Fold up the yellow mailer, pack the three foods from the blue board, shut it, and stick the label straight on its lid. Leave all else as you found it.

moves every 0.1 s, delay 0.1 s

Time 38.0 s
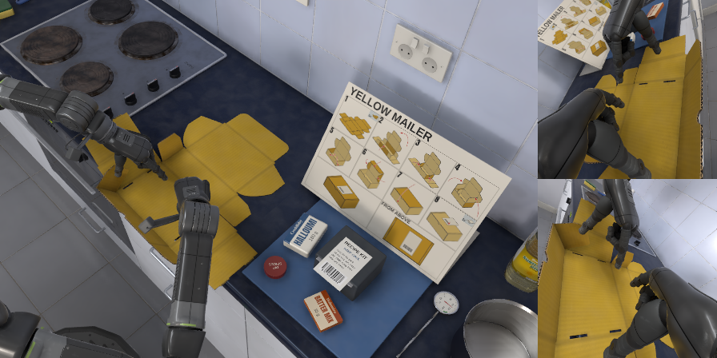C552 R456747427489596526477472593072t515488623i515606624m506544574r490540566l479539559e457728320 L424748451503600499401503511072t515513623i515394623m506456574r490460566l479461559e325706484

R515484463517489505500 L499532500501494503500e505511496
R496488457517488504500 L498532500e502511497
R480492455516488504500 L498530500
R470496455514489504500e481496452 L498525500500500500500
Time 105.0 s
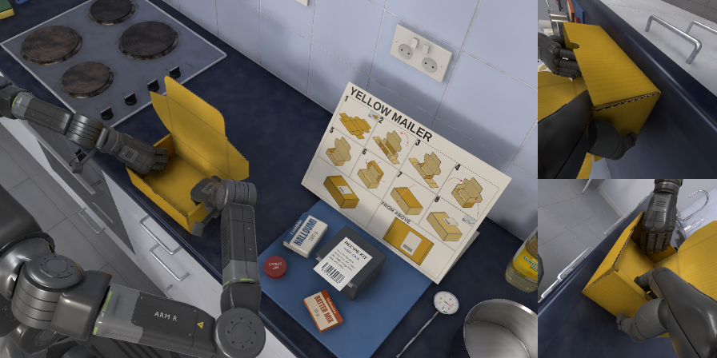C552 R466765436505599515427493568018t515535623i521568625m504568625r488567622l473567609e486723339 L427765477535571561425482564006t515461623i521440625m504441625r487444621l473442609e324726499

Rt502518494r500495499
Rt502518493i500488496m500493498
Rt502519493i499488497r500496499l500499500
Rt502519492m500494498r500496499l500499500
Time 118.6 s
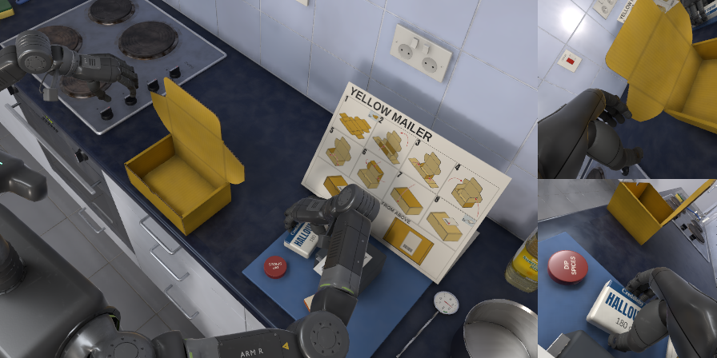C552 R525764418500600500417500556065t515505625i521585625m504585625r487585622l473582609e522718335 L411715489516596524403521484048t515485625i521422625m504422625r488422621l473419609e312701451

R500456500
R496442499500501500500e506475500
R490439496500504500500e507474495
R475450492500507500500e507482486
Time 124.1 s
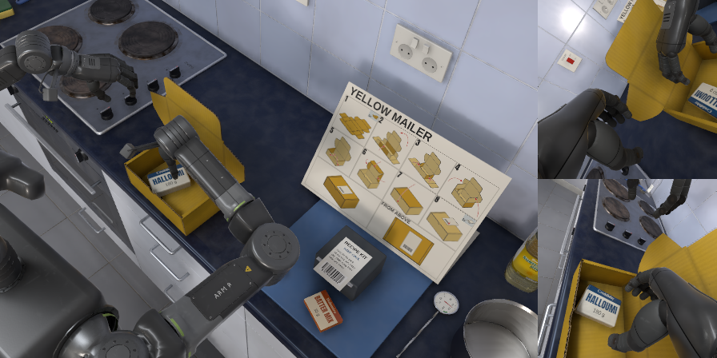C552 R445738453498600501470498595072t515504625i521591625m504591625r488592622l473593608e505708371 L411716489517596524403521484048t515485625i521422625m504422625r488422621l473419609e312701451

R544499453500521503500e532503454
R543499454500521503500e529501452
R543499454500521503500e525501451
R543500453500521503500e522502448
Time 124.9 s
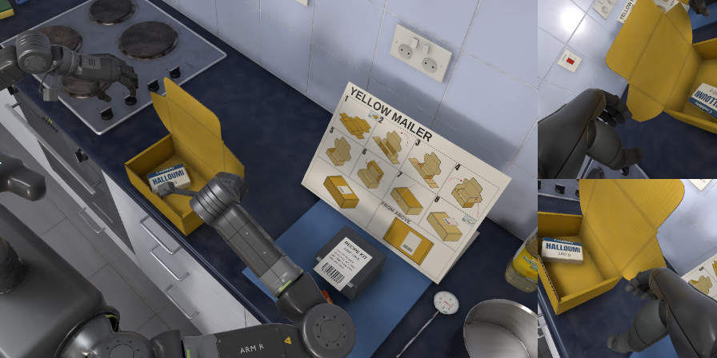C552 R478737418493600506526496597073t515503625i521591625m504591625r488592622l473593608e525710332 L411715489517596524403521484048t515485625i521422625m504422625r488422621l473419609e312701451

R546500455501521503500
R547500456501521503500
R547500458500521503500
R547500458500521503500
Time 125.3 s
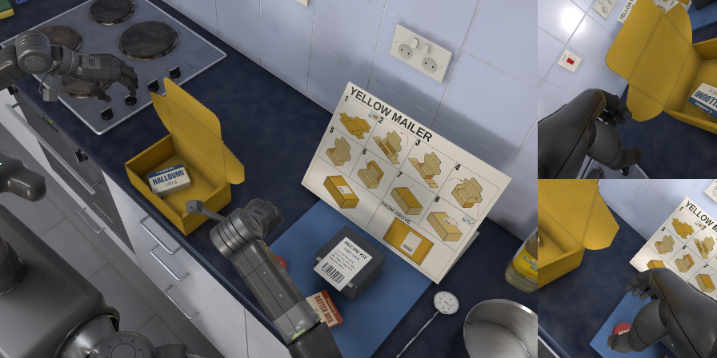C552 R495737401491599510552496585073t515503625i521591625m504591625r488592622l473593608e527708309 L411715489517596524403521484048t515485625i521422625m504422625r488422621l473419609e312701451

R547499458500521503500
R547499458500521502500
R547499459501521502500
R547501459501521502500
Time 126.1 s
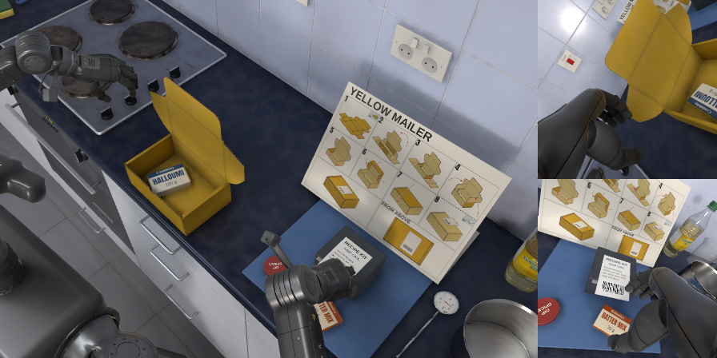C552 R530739371492598517589500546073t515503625i521591625m504591625r488592622l473593608e516696272 L411715489517596524403521484048t515485625i521422625m504422625r488422621l473419609e312701451

R506512496500502500500
hold
hold
R499499500
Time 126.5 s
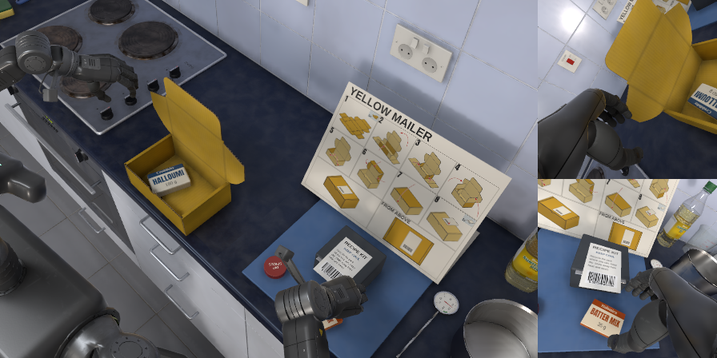C552 R534746367492598517591500542073t515503625i521591625m504591625r488592622l473593608e515695269 L411715489516596524403521484048t515485625i521422625m504422625r488422621l473419609e312701451

R499504498
R499513494500501500500
R499523493
R500531497
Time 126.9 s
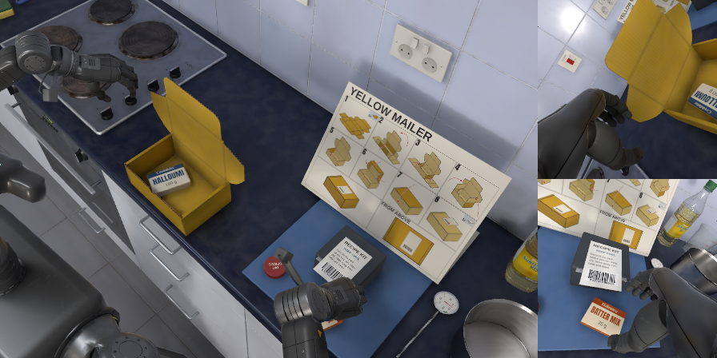C552 R534748366492598517591500542073t515503625i521591625m504591625r488592622l473593608e514695268 L411715489516596524403521484048t515485625i521422625m504422625r488422621l473419609e312701451

R500533501
R500532504
R500525504t500504500i500495500m500495500r500495500l500496501
R500517502
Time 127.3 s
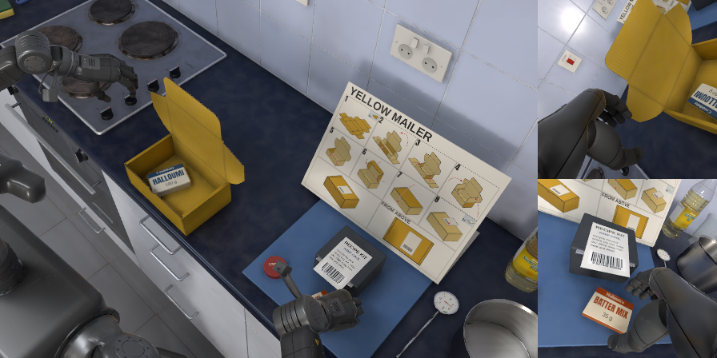C552 R534760366492598517591500541073t515503625i521591625m504591625r488592622l473593608e515697269 L411715489517596524403521484048t515485625i521422625m504422625r488422621l473419609e312701451

R501508501l500496501
R500503500m500499500
Rt500507500i500496500m500498500r500499500
Rt499500500i500499500m500499500
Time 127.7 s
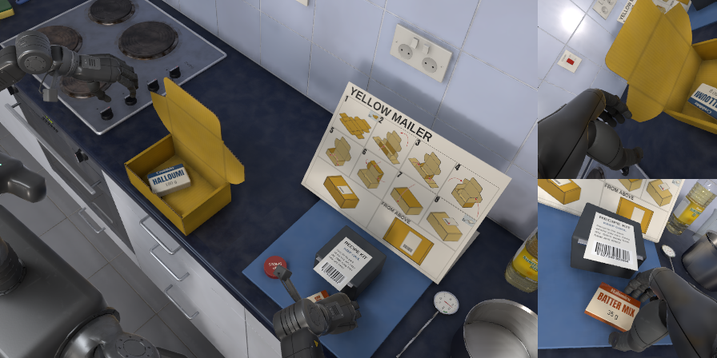C552 R534764367492598517591500541065t515507625i521586625m504587625r488587622l473589609e516699271 L411715489516596524403521484048t515485625i521422625m504422625r488422621l473419609e312701451

R500499500t500505500i500496500m500498500r500493500l500494500
Rt500511499i500493500m500495500r500492500l500492500
Rt501517498i500490499m500494499
Rt501516498i500490499m500493499r500495500l500496500
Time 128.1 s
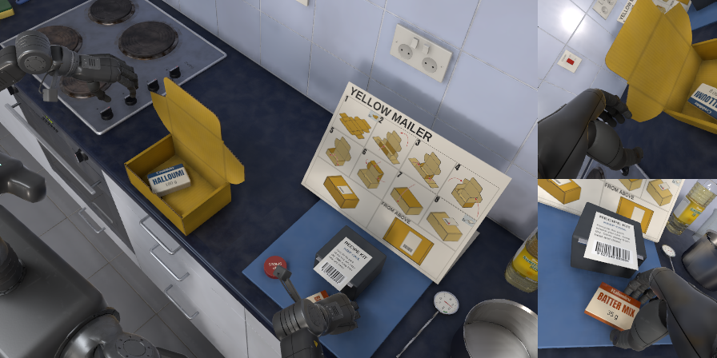C552 R534765367492598517591500541055t515513625i521582625m504584625r488581622l473583609e516699271 L411715489516596524403521484048t515485625i521422625m504422625r488422621l473419609e312701451

Rt501516498i500489499m500493500r500497500l500496500
Ri500489499m500494500l500496500
hold
Rt500517497r500497499
hold
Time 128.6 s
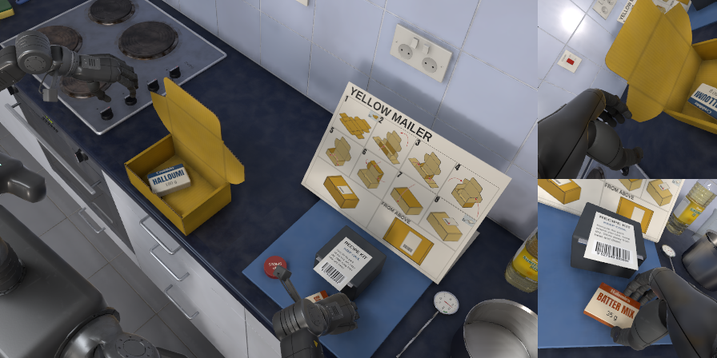C552 R534764367492598517591500541050t516514625i521580625m504580625r487579622l473577609e516699271 L411715489516596524403521484048t515485625i521422625m504422625r488422621l473419609e312701451

hold
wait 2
R500500502
hold
hold
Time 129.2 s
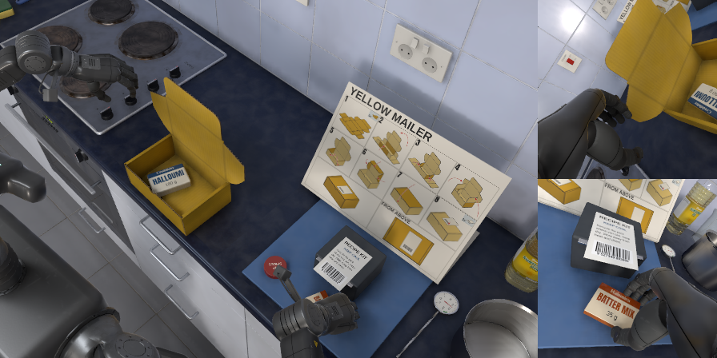C552 R534765367492598517591500541050t516515624i521580625m504580625r487579621l473576609e516699271 L411715489516596524403521484048t515485625i521422625m504422625r488422621l473419609e312701451

hold
R500494500
R500485499
R500466497
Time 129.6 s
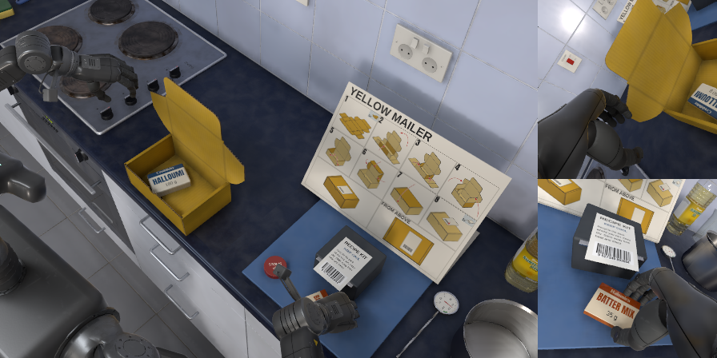C552 R534763367492598517591500541050t516515624i521580625m504580625r487579621l473576609e516699271 L411715489516596524403521484048t515485625i521422625m504422625r488422621l473419609e312701451

R499450495
R494441496500499500500
R487444502500497500500
R475460517500496500500
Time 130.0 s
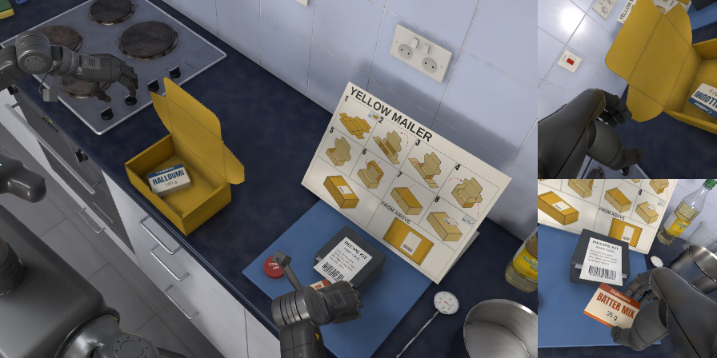C552 R532745366492598517591500542050t516515624i521580625m504580625r487579621l473576609e514695268 L411715489516596524403521484048t515485625i521422625m504422625r488422621l473419609e312701451

R465478532500496500500e522516536
R457493542500496501500e527523552
R457498545500495500500e526522560
R456501544500495501500e521524565
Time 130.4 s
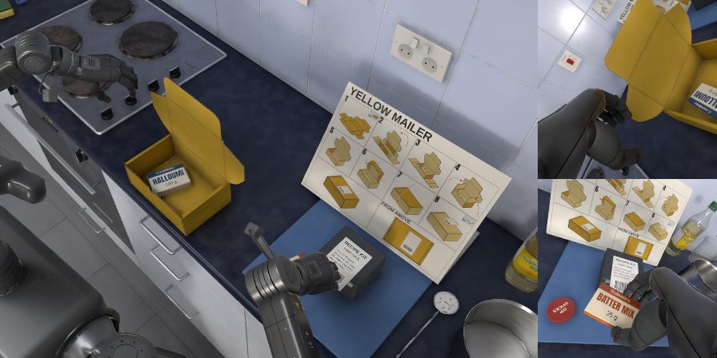C552 R519737377491598517589500547050t516515624i521580625m504580625r487579621l473576609e520699279 L411715489516596524403521484048t515485625i521422625m504422625r488422621l473419609e312701451

R455501544500495500500e516522572
R455500543500496500500t499517498r501498500
R456500543500496500500
R456500543500495501500
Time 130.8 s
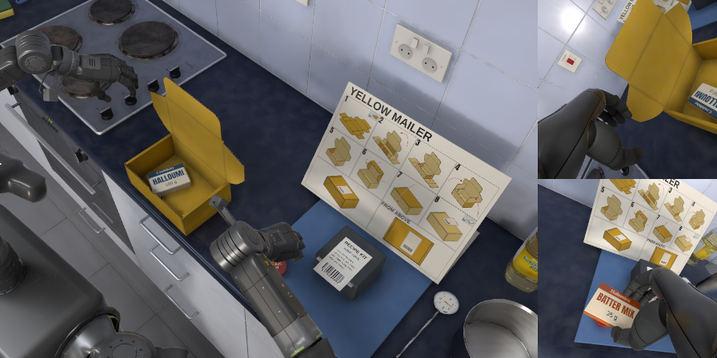C552 R502738394491598516586500552050t515515624i521580625m504580625r488579621l473576609e527708305 L411715489516596524403521484048t515485625i521422625m504422625r488422621l473419609e312701451

R456501542500495501500
R456502543500495500500e487507568
R457502543501496500500e482504565
R457502543501496500500e479502561
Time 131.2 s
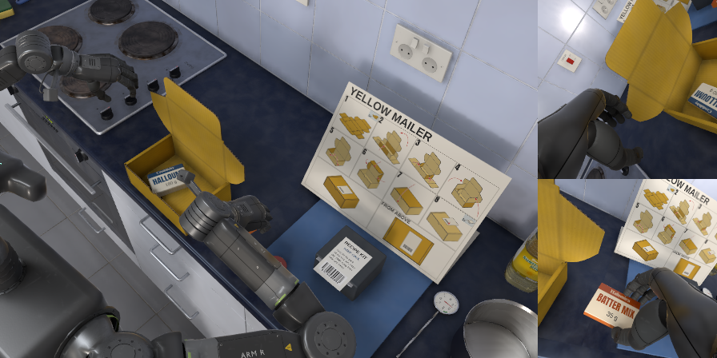C552 R485738411489598515582500557050t515514625i521579625m504580625r488580622l473576609e524713332 L411715489516596524403520484048t515485625i521422625m504422625r488422621l473419609e312701451

R457503542501496500500e475502557
R457503543500495500500
R458502543500495500500
R458502543500495500500e467497547
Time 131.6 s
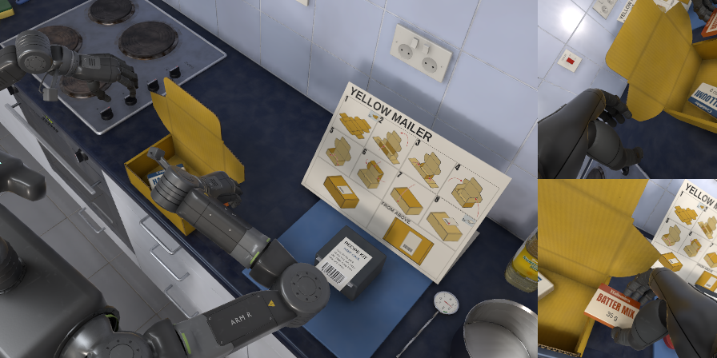C552 R469740429488598514579500562050t515514625i521579625m504580625r488580622l473576609e515713355 L411715489516596524403521484048t515485625i521422625m504422625r488422621l473419609e312701451

R458502543501495500500e469485543
R457503543501495500500e467484540
R458503543501496500500e463488538
R458503542501496501500e460491535
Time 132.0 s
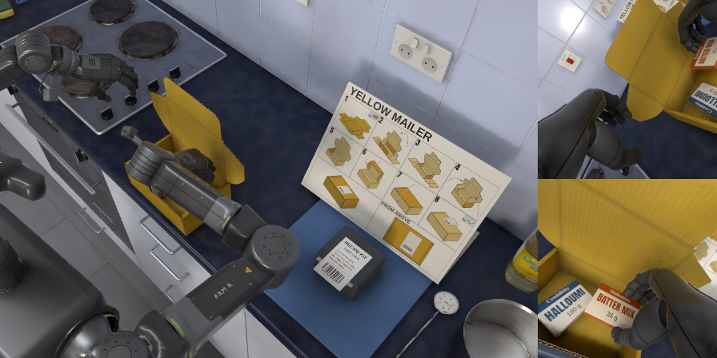C552 R452741446488598513574500567050t515514625i521579625m504580625r488580622l473576609e503709372 L411715489516596524403520484048t515485625i521422625m504422625r488422621l473419609e312701451

R460502540501496501500t501517497i499490499e462484531
R473500526e474485520
hold
R500499500
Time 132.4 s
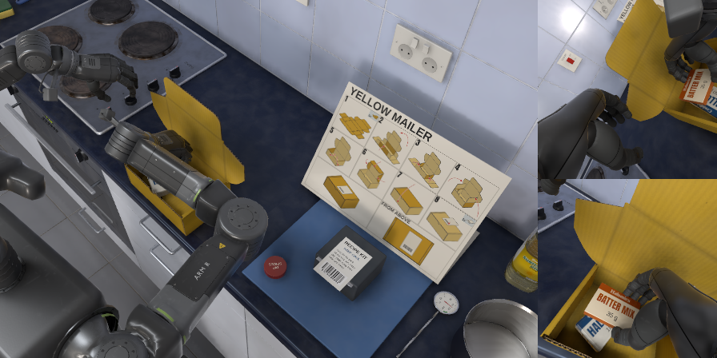C552 R439743459487598513572500570050t515515624i521580625m504580625r488579622l473576609e489704384 L411716489517596524403521484048t515485625i521422625m504422625r488422621l473419609e312701451

hold
hold
R500514499e500501500
R500529499e500507499
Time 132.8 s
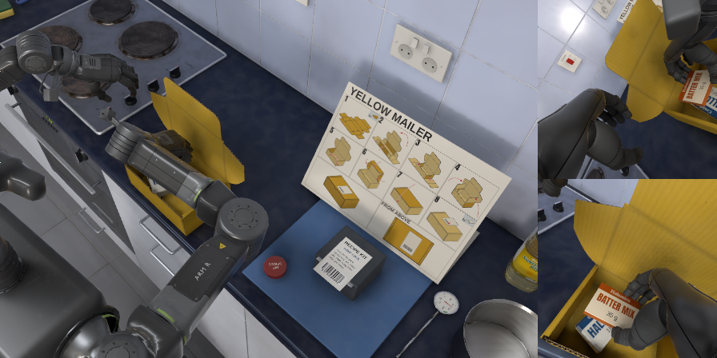C552 R440743459486598514572500570050t515515624i521580625m504580625r488579622l473576609e489704384 L412715489516596524403521484048t515485625i521422625m504422625r488422621l473419609e312701451

R500539498
R501537498
R500528498
R500516499t501513498i500492499m500496499r500498500
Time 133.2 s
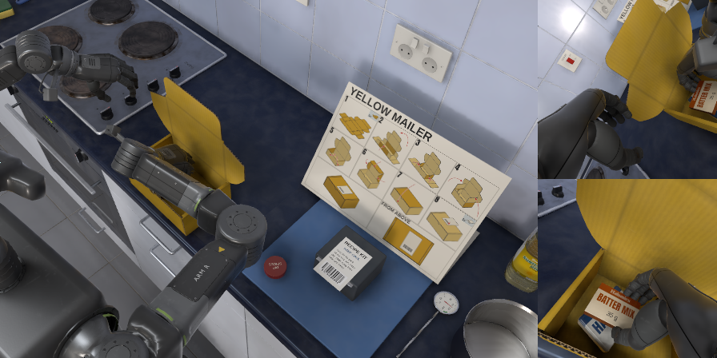C552 R439757459486598513572500570050t515515624i521580625m504580625r488579622l473576609e489709384 L411715489516596524403521484048t515485625i521422625m504422625r488422621l473419609e312701451

R500506499t500504500i500497500m500499500r500499500
R500502499t500499500i500501500m500501500r500501500l500501500
R500501498t500499500i500502500m500502500r500502500l500502500
Rt500499500i500502500m500502500r500503500l500503500
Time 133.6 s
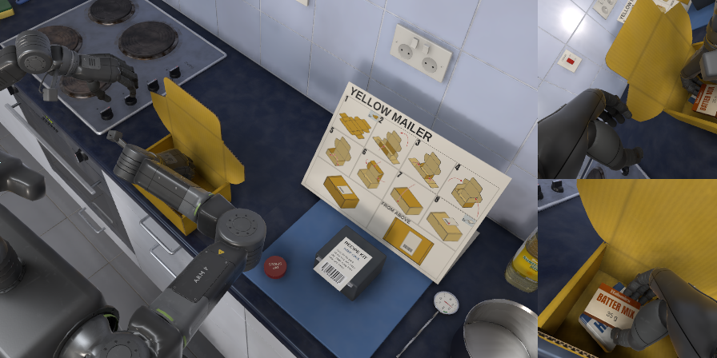C552 R439760459486598514572500570053t515513624i521580625m504581625r488580622l473577609e488712383 L411715489517596524403521484048t515485625i521422625m504422625r488422621l473419609e312701451

Rt500498500i500502500m500503500r500503500l500503500
Rt500494500i500505500m500506500r500506500l500507500
Ri500506500m500508500l500507501
R501498499i500504500m500508500
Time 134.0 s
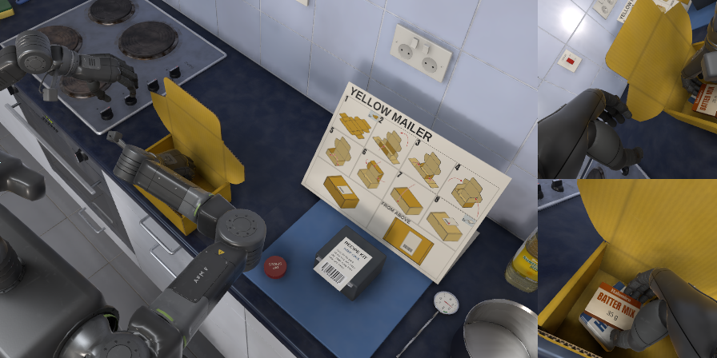C552 R439760459487598514572500570060t515509624i521585625m504584625r488585622l473583609e488712383 L411715489517596524403521484048t515485625i521422625m504422625r488422621l473419609e312701451

R501489499i500501500m500506500
R501478499t500498500i500501500m500506500r500502500l500504499
R500462498t500497500i500503500m500502500r500504500l500506498e501479504
R502451496500499500500t500497500m500499500e503467504
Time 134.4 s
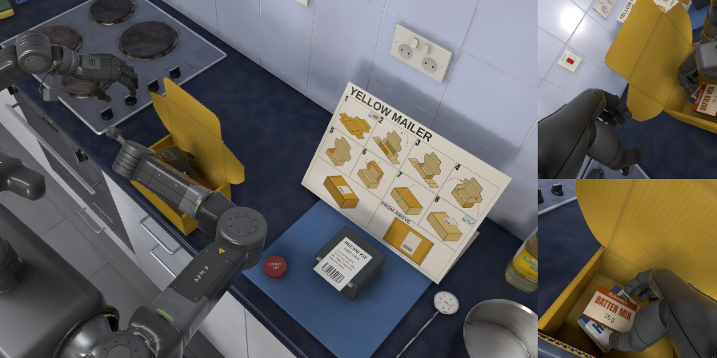C552 R440756459486598514572500570069t515506624i521588625m504592625r488588622l473588609e489710383 L411716489516596524403521484048t515485625i521422625m504422625r488422621l473419609e312701451

R511452487499498499500e513460497
R522461476499496498500e524465487
R532477466498495497500e536479475
R537488461498495497500e537491470
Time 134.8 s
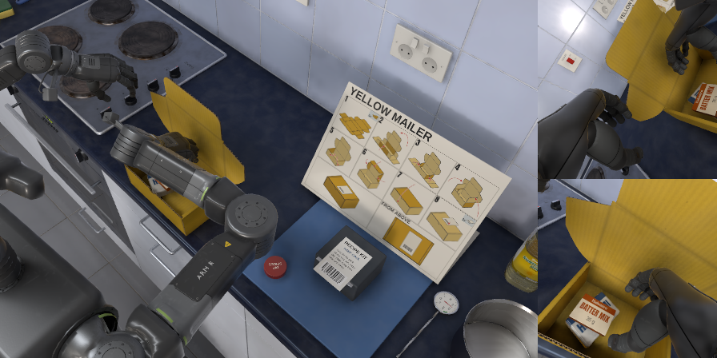C552 R445739454488598512569499572071t515504624i521590625m504590625r488591622l473592608e494697381 L411716489517596524403521484048t515485625i521422625m504422625r488422621l473419609e312701451

R539496459497495497500e539497464
R539497458498495497500e538498460
R539498458498495497500e536498457
R539498458498495497500e532498455
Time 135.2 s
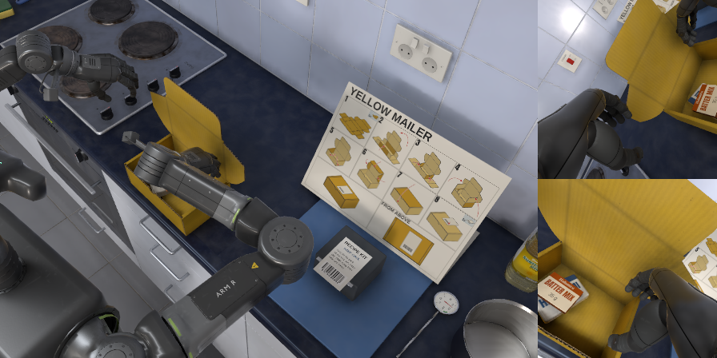C552 R460738438491599509564499577071t515504624i521590625m504590625r488591622l473592608e509695368 L412715489517596524403521484048t515485625i521422625m504422625r488422621l473419609e312701451

R539498459497495498500e529503452
R539498459497495498500e526505450
R540499459497495497500e524503446
R540499459498495497500e521500442
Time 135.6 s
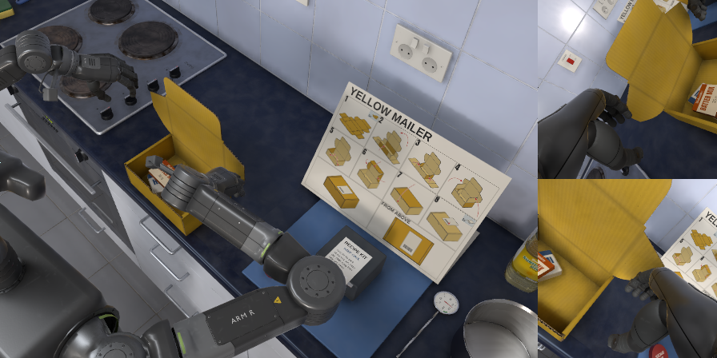C552 R475737423494600506559499581071t515504624i521590625m504590625r488591622l473592608e521696349 L411716489517596524403521484048t515485625i521422625m504422625r488422621l473419609e312701451

R541497461498495497500e516497441
R543499462497495497500e513497438
R545500466497495497500
R546503470498495497500
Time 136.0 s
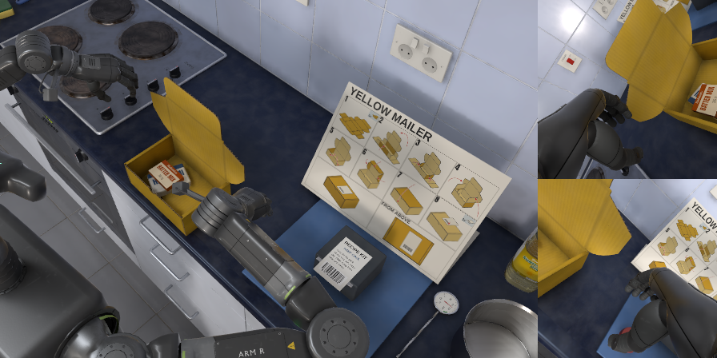C552 R491737408497600502553499585071t515504624i521590625m504590625r488591622l473592608e528695326 L411715489517596524403521484048t515485625i521422625m504422625r488422621l473419609e312701451

R539516476498496498500
R529528483499497498500
R516526491
R507513497
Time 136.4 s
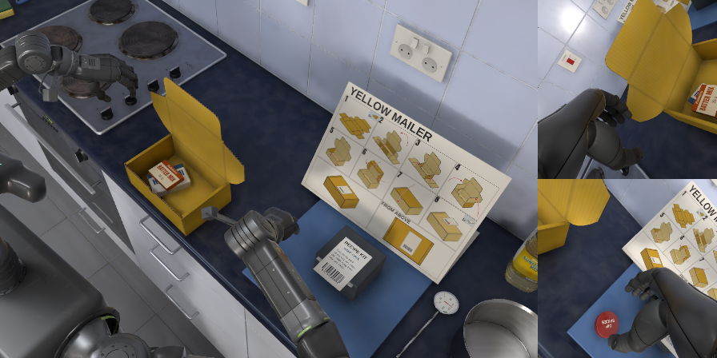C552 R504744399500600500549500587071t515504624i521590625m504590625r488591622l473592608e528697308 L411715489517596524403521484048t515485625i521422625m504422625r488422621l473419609e312701451

R501502500500500500500
hold
hold
R501515497
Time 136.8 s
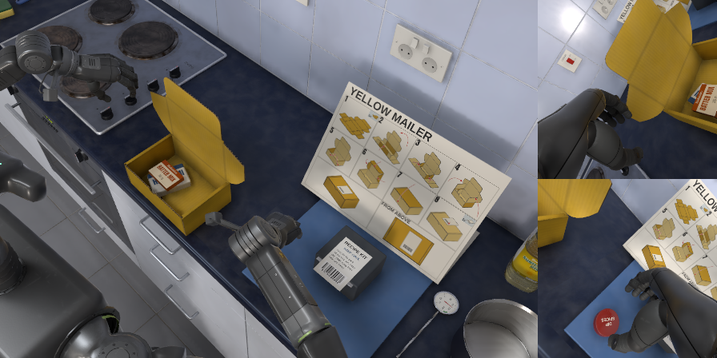C552 R505746399500600500548500587071t515504624i521590625m504590625r488591622l473592608e528699306 L411715489516596524403521484048t515485625i521422625m504422625r488422621l473419609e312701451

R502531495
R502543495
R501541497t500503500i500498500m500497500r500497500l500497501e498514499
R500531499t500505500i500496500m500495500r500495500l500495501
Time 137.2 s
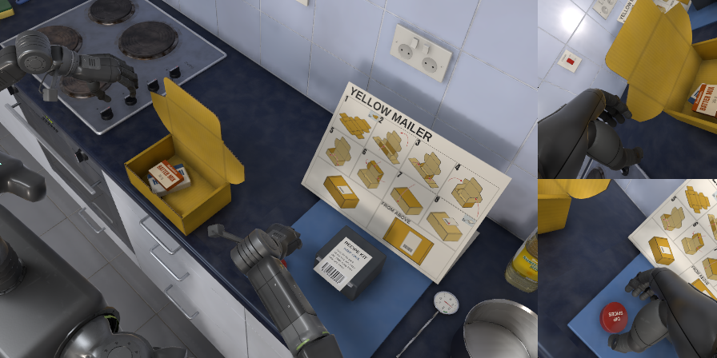C552 R505757398500600500549500587071t515504624i521590625m504590625r488591622l473592608e527703305 L411715489517596524403521484048t515485625i521422625m504422625r488422621l473419609e312701451

R500518500i500495500
R500507500t500503500i500499500m500499500
Rt500509500i500496500m500498500
Rt500502500i500499500m500499500
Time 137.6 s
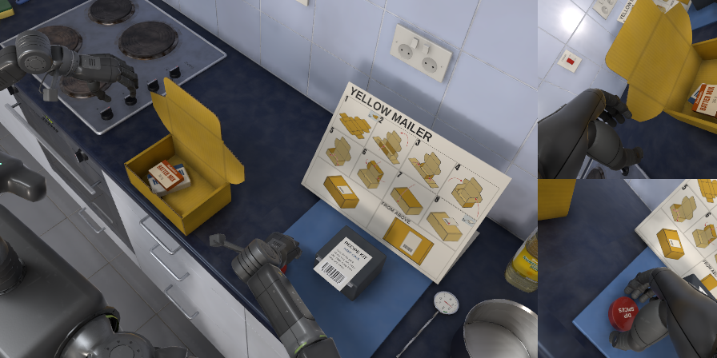C552 R505764398500600500549500587062t515509624i521586625m504586625r488586622l473587609e527706305 L411715489517596524403521484048t515485625i521422625m504422625r488422621l473419609e312701451

Rt500506500i500496500m500497500r500494500l500495500
Rt500502500i500497500m500496500r500495500
Rt500504500i500495500m500495500r500495500l499495500
Rt500503500i500495500m500495500r500495500l499495500
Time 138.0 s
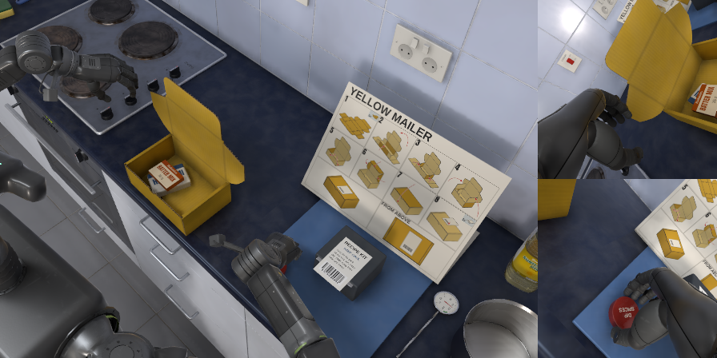C552 R505764398500600500549500587053t515514624i521582625m504582625r488581622l473582609e527706305 L411715489516596524403521484048t515485625i521422625m504422625r488422621l473419609e312701451

Rt500503500i500495500m500495500r500495500l500495500
Rt500499500i500495500m500500501r500495500l500495500
Ri500498500m500501500r500495500l500495500
Rt500507499i500498499m500499499r500497500l500498500
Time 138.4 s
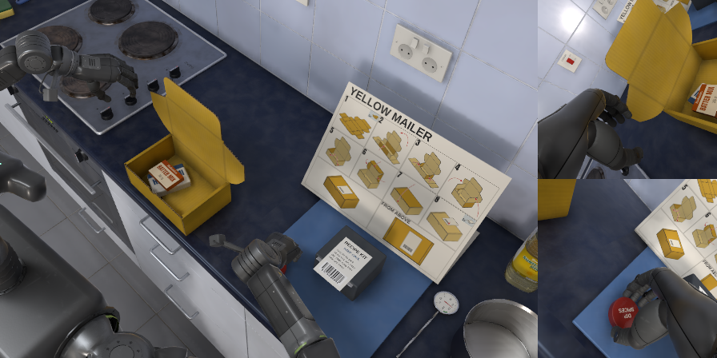C552 R505764398500600500549500587049t515514625i521577626m504580626r488576622l473577609e527706305 L411715489516596524403521484048t515485625i521422625m504422625r488422621l473419609e312701451

Rt501515498i500495499m500496499
Rt501519497i500492499m500495499
Ri500491499
Ri500489499m500493499r500499500l500499500
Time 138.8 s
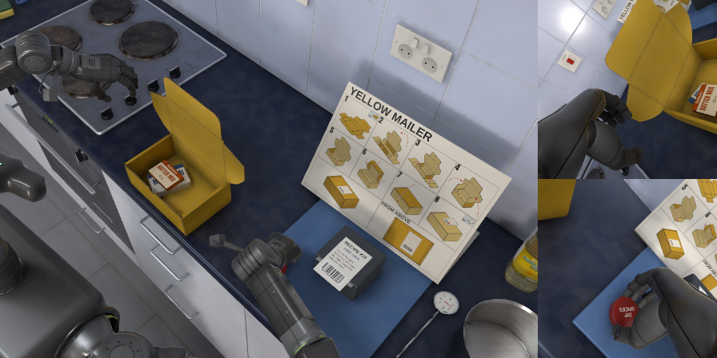C552 R505764398500600500549500587046t516518624i521578625m504580625r488574622l473575609e527706305 L411715489516596524403521484048t515485625i521422625m504422625r488422621l473419609e312701451

hold
hold
R500494499r500499500
R500485499
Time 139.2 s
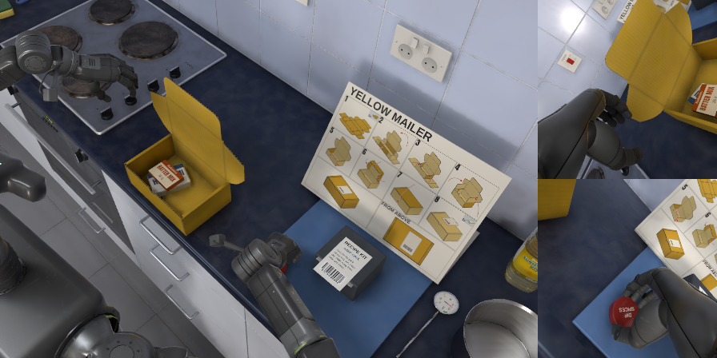C552 R505764398500600500549500587045t516518624i521577626m504579625r488573622l473574609e527706305 L411715489516596524403521484048t515485625i521422625m504422625r488422621l473419609e312701451

R501467499500499500500
R500451500500498500500
R496443503500495500500
R489445508500492500500
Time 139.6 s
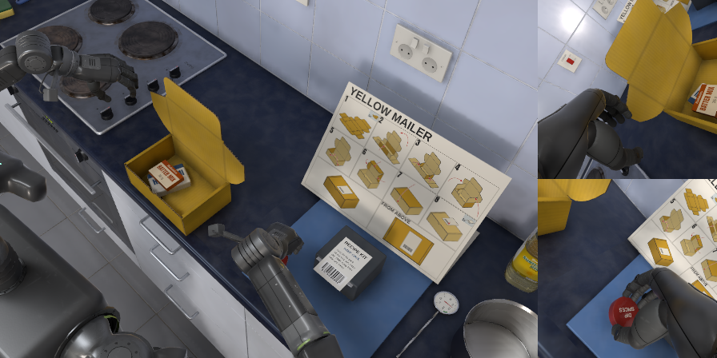C552 R505751398500600500547500588045t516517624i521577626m504579625r488573622l473574609e528702304 L411715489516596524403521484048t515485625i521422625m504422625r488422621l473419609e312701451

R476462518500490500500e503482526
R464479528500489500500
R456495535500489500500
R454501537500490500500
